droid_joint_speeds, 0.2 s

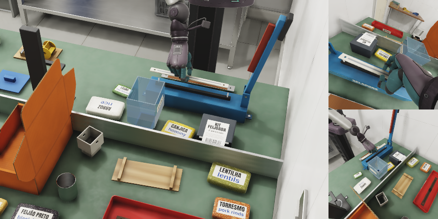R joints 63 55 52 108 76 -13 -94, 574 -117 940, 10 31 -94, 95 -31 0, 7, tips 17 31 107, 18 61 108, 6 44 63, -10 42 56, -22 41 52. Torso joints 740. Base. Camera 1840 -242 2055, -70 2 -71, 0 100 4

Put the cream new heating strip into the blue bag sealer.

[-0.10, 0.15, -0.07, -0.05, -0.32, -0.02, 0.23, 1.00, 0.000, 0.000, 0.000, 0.000, 0.000, 0.000, 0.000, 0.000, 0.000, 0.000, 0.000, 0.000, 0.000, 0.000, 0.000, 0.001, 0.000, 0.000, 0.00]
